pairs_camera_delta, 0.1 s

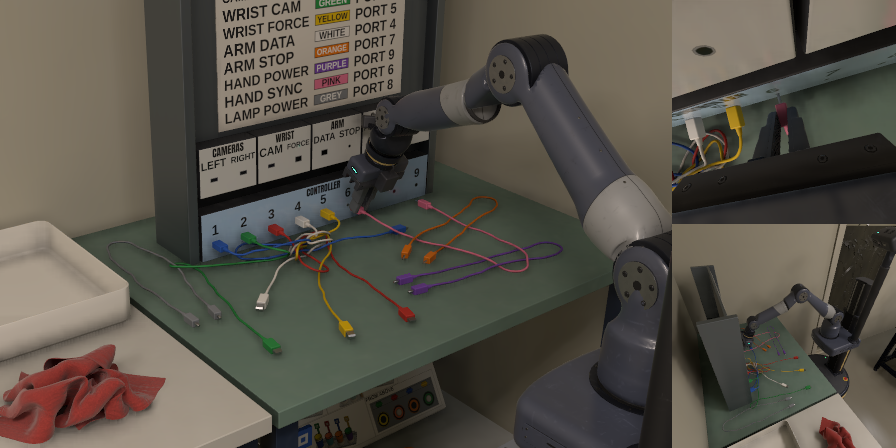R 45 -37 1945, -30 68 67, 78 -23 59, 12. Base. Camera 795, 2 -91 -40

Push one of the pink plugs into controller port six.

position x=-5 y=-2 z=+5 rotation rx=+0.1 ry=+0.0 rz=+0.0 grip=-12
